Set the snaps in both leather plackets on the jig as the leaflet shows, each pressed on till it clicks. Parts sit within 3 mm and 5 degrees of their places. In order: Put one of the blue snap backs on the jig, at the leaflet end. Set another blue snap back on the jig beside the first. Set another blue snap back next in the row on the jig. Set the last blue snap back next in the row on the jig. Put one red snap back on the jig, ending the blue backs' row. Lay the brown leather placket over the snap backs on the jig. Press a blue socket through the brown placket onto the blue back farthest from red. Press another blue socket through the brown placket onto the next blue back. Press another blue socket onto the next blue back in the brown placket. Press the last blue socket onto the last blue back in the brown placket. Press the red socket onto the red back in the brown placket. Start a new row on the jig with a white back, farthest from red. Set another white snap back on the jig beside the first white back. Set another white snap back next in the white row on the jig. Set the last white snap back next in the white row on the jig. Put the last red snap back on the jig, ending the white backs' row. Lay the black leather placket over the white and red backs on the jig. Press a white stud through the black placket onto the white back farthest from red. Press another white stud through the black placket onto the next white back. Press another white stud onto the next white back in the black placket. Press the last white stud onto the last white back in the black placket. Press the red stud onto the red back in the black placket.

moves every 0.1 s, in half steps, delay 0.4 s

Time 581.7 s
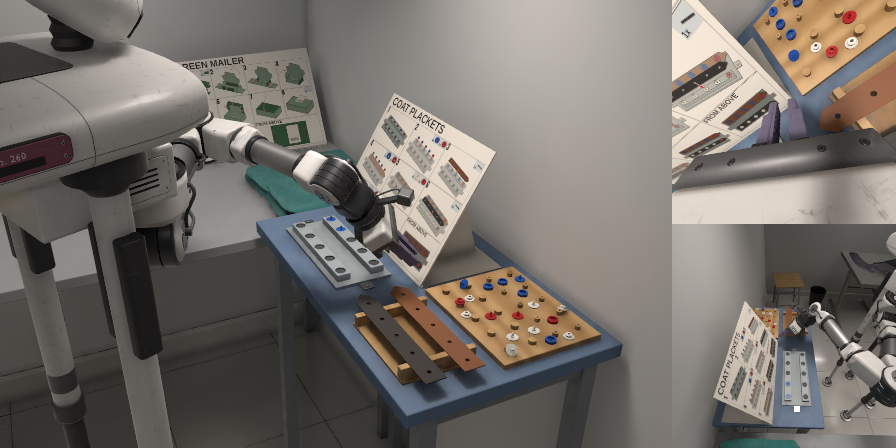C527 R539669539564574521508521402013e430624585

R514528503
R503516505
R499506503
hold
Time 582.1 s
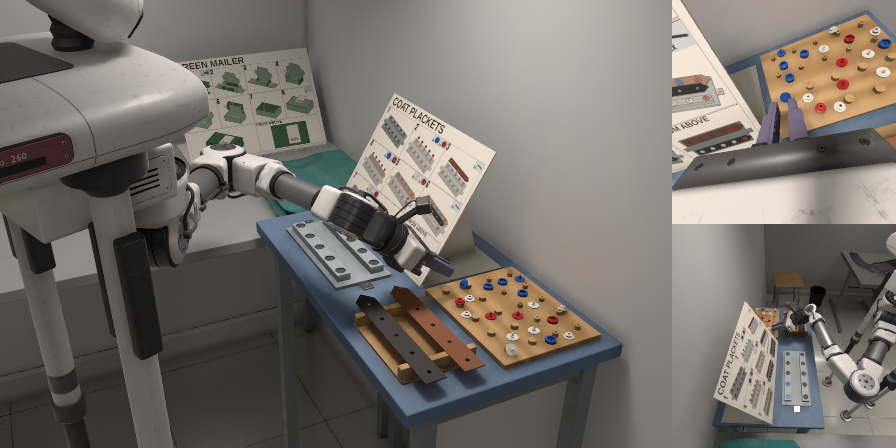C527 R554673534577558526531500405013e445643583

hold
hold
hold
R508502502
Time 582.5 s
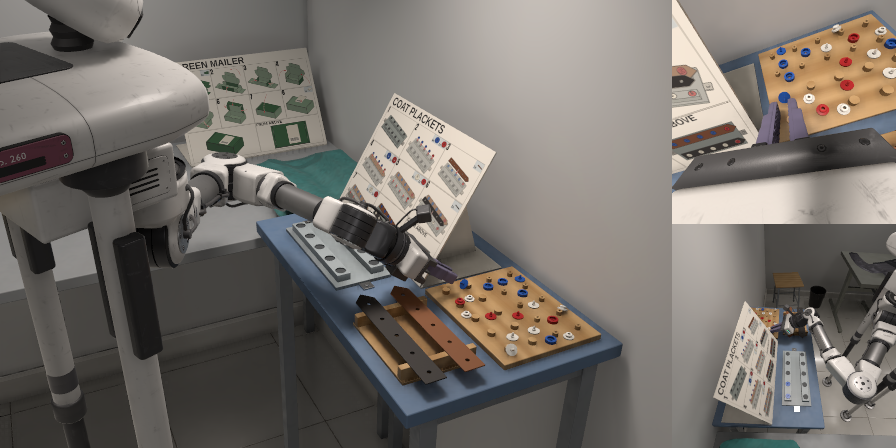C527 R555675535578557526531500405013e444645583

R515506505
R520510506
R519512507e511500498
R516510506e511496498
R515510505
R512508504
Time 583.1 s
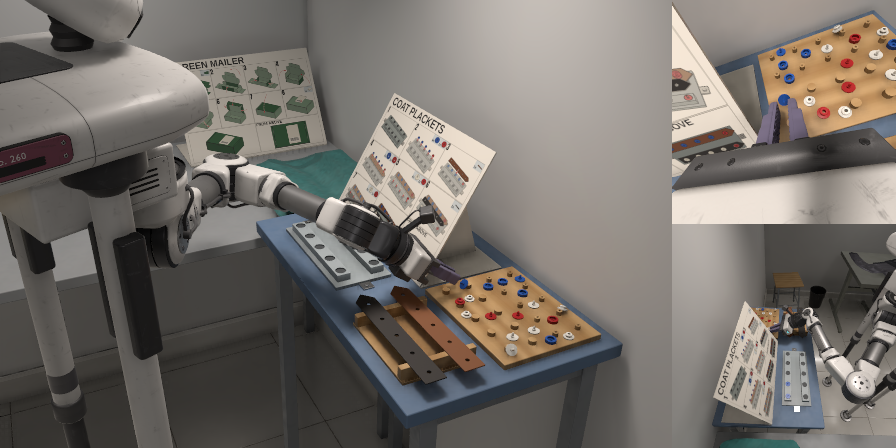C527 R556676535578557526531500405013e445646583

R509508504
R506504501
R504502502
R503500501
